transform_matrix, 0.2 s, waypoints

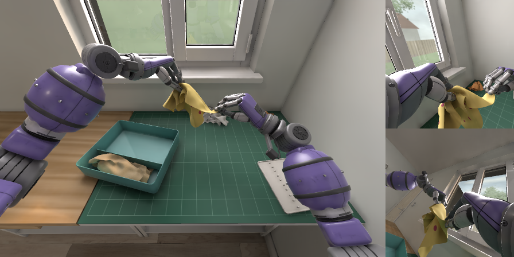R 569 -51 246, 42 83 -37, 19 31 93, 0, tips 13 42 125, 20 51 126, 4 47 125, -13 47 122. L 612 76 302, 17 -54 -82, -82 38 -42, 0, tips 15 -38 126, 22 -52 126, 4 -52 126, -13 -48 122. Base. Head 4 42. Camera 170 6 519, 74 5 -67, 7 -100 0
right matrix: -0.887 0.194 0.419 0.569 0.461 0.313 0.831 -0.051 0.030 0.930 -0.367 0.246; gripper: 0.000; thumb: 0.013 0.042 0.125; index: 0.020 0.051 0.126; middle: 0.004 0.047 0.125; ring: -0.013 0.047 0.122
left matrix: -0.541 -0.823 0.172 0.612 -0.749 0.378 -0.544 0.076 0.383 -0.423 -0.821 0.302; gripper: 0.000; thumb: 0.015 -0.038 0.126; index: 0.022 -0.052 0.126; middle: 0.004 -0.052 0.126; ring: -0.013 -0.048 0.122
base: 0.000 0.000 0.000
head: 0.071 0.733

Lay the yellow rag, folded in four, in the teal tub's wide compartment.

right matrix: -0.882 0.216 0.418 0.568 0.469 0.324 0.822 -0.051 0.042 0.921 -0.387 0.252; thumb: 0.016 0.064 0.117; index: 0.019 0.037 0.120; middle: 0.005 0.041 0.122; ring: -0.013 0.048 0.122
left matrix: -0.548 -0.820 0.168 0.609 -0.742 0.384 -0.549 0.075 0.386 -0.425 -0.819 0.297; thumb: 0.020 -0.077 0.106; index: 0.018 -0.029 0.115; middle: 0.005 -0.041 0.120; ring: -0.013 -0.047 0.122
